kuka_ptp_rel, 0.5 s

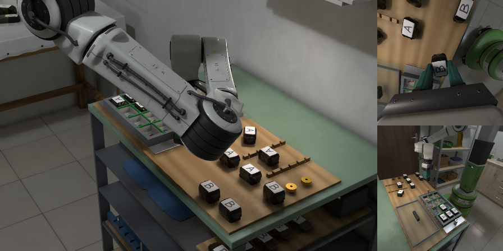R joints 57 58 -101 120 -123 97 121, 643 71 126, 0 0 -100, -83 -56 0, 36. Torso joints 493. Base. Camera 73 -993 871, 41 75 -52, 88 -47 1

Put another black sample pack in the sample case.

PTP_REL {A1 -9.07, A2 2.48, A3 0.69, A4 -3.37, A5 2.36, A6 -2.93, A7 -14.36}
GRIP(34.4)
